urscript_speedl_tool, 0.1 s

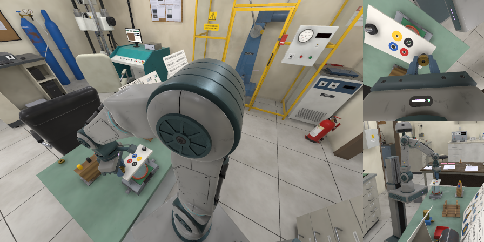R -253 491 245, 1 100 0, 12 0 -99, 26. Base. Camera 1528, 0 66 75, 100 0 0

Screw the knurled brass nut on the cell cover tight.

speedl(in_tool([0.000, 0.000, 0.000, 0.00, 0.00, 0.56]), a=5)
rq_move(255)
set_base([0.000, 0.000, 0.00])
